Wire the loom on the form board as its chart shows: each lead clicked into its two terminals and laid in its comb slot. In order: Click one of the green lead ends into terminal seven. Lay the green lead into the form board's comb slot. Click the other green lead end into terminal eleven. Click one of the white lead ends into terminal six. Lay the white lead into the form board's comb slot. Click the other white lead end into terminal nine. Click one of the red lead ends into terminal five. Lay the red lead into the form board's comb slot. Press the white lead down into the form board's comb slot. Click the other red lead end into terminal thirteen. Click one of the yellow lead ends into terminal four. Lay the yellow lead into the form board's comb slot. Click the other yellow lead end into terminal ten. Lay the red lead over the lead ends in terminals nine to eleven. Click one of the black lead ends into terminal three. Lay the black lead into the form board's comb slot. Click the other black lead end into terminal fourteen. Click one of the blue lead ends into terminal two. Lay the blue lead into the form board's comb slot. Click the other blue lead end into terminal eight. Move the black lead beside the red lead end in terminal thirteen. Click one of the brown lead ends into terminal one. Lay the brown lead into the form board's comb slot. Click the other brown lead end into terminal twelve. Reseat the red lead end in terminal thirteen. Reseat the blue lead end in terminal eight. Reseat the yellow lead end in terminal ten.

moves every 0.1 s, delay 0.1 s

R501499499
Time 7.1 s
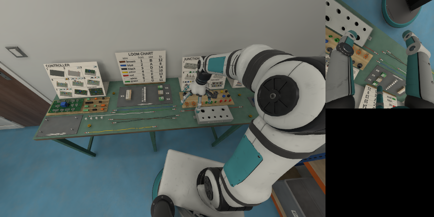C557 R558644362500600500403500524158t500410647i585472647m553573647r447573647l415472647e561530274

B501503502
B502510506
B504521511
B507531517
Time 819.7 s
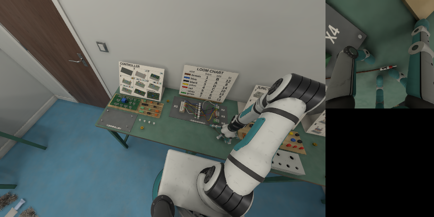C557 R629724332501600499452500412044t500470633i607466635m518524632r482524632l387463629e608566306

Ri513490483l500501500
Ri514490482
Ri514490481
Ri515490480
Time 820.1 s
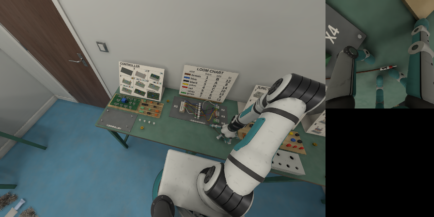C557 R629724333502600500452501412044t500470633i612461629m517524632r482524632l387464629e608566306

Ri515490480
Ri502501498
Ri497505505
Ri496506506
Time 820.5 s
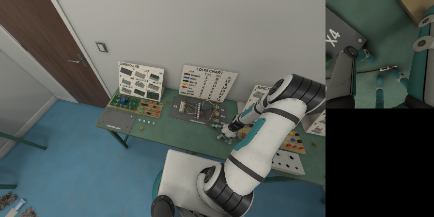C557 R629725333500600500453500411044t500470633i615460626m517524632r482524632l387464629e608566305

Ri499503502
Ri499502501
Ri500501500
Ri499501501
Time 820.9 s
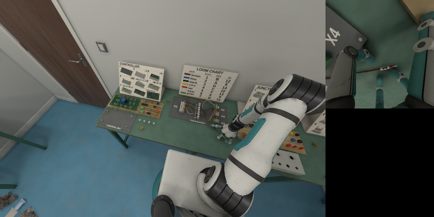C557 R629725333500600500454500411044t500470633i614463628m517524632r482524632l387464629e608566305

hold
hold
R497499494500501500500t500502500r500499500
R495498489500502500500t500506500i499500501m498497500r502496500
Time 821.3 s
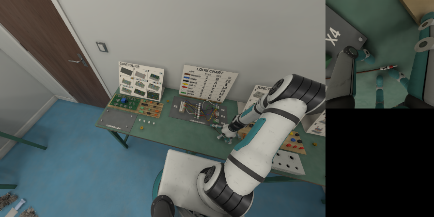C557 R629724332500600500453500412043t500471633i613463628m517524632r482524632l387464629e608566305

R497499489500502500500t500509500m496494500r505494500
R501500492t500510500m494492500r506492500
R502501495t500504500m494492500r503496500
R501501498t500504500m497496500r503496500
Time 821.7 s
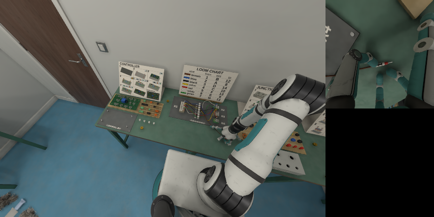C557 R628725329500600500452500413025t500481633i613463629m512517633r487517633l387464629e608565304

R500501499t500500499m500500499r501499500
R499501499t500503498i498501502m499499498r502497498l502500502
Rt500501500i500500499m499499500r501499500l501500500
Rt500501500i500500499m500500501r501499499
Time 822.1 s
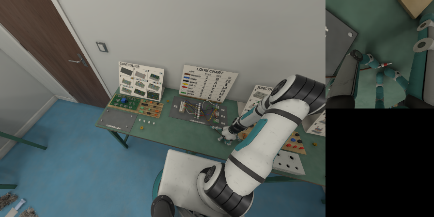C557 R628725329500600500452500412020t500483632i611464630m511515631r489515632l388464630e609566304

Rt500503498i498501502m498498499r502497498l503501503
Rt500506496i497501503m496495496r504494496l503501503
Rt500506496i495502504m496494496l506502505
Rt500497503i502499498m501501502r499502503l498499498
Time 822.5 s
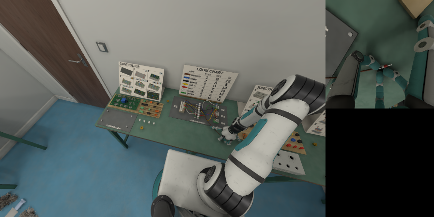C557 R628725329500600500452500412010t500488629i609465632m508511629r492511629l391465633e609566304

Rr498503504
R499500500i503499498r498503503l495498496
Ri502499499l498499498
hold
